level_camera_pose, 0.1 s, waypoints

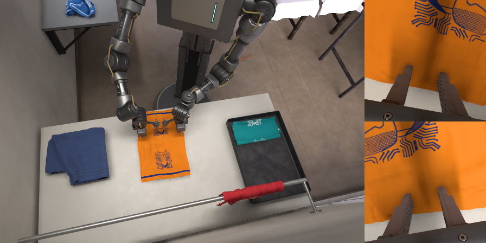R -139 1274 488, 0 100 -1, 16 -1 -99, 38. L 66 1275 521, 0 100 -1, -16 1 99, 38. Base. Camera 2089, 6 91 40, 100 -7 0
R465819372500600499516499401038 L516819380500600499484501599038 B500500500

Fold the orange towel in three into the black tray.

R465820372500600499516499401032 L517820380500600499484500599032 B500500499
